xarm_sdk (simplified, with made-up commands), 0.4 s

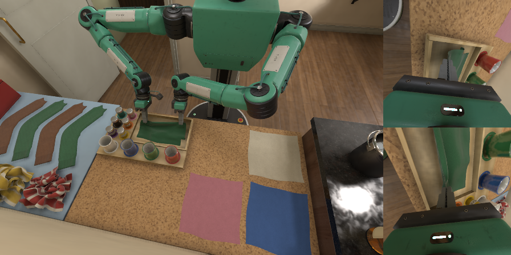R 399 -378 46, 47 2 -88, 88 5 47, 2. L 386 -189 53, 47 2 -88, 88 5 47, 2. Base. Camera 872 -23 817, -51 -12 -85, -18 98 -3
right.set_servo_cartesian([399.0, -378.4, 46.0, 152.2, 0.5, 93.0])
right.set_gripper_position(15)
left.set_servo_cartesian([385.7, -189.4, 53.4, 152.2, 0.3, 93.1])
left.set_gripper_position(15)
base.move(0.0, 0.0, 0.0)

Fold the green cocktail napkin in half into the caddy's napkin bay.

right.set_servo_cartesian([387.8, -378.0, 35.4, 149.5, 0.7, 94.1])
right.set_gripper_position(0)
left.set_servo_cartesian([370.8, -189.2, 44.6, 149.5, 0.1, 94.4])
